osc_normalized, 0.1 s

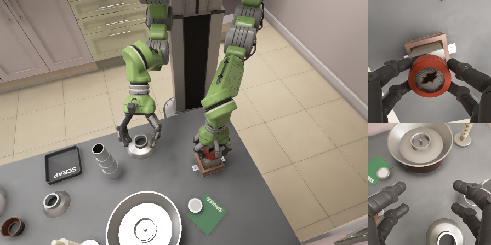R 581 -330 208, 62 -16 -77, -25 -97 0, 64, tips 18 -40 147, 18 40 146, -18 40 146, -18 -40 146. L 608 -102 112, 0 0 -100, -14 -99 0, 46, tips 19 31 146, 18 -31 146, -18 -31 146, -18 32 146. Base. Camera 964 -254 828, -56 9 -82, 19 98 -2

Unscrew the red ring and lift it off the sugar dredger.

[0.000, 0.000, 0.000, 0.000, 0.000, 0.000, -0.02, 0.000, 0.000, 0.000, 0.000, 0.000, 0.000, 0.000, 0.000, 0.000, 0.000, 0.000, 0.000, 0.000, 0.000, 0.000, 0.000, 0.000, 0.000, 0.11, -0.006, 0.015, -0.001, 0.000, -0.014, -0.001, 0.000, -0.014, -0.001, 0.000, 0.014, -0.001, 0.000, 0.000, 0.000]
